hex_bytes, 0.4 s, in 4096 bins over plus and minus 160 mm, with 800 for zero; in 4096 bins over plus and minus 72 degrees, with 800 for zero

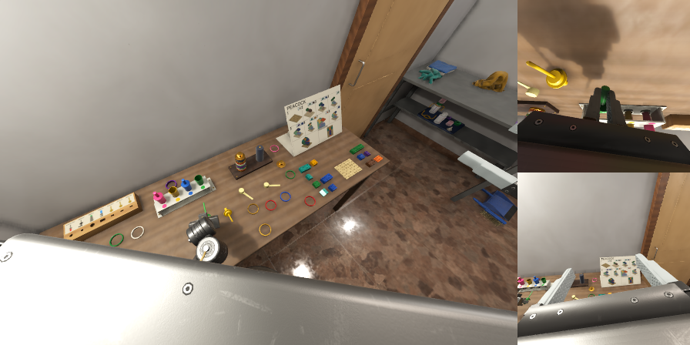R 441 232 227, -41 7 91, 88 -24 41, 110. L -231 757 266, -20 86 48, -95 -6 -30, 12. Base. Head 8 55. Camera 816, 0 82 57, 100 0 0

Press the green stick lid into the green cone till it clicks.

8008008008008008000005B584F69E7BE70BB40FFF800800800800800
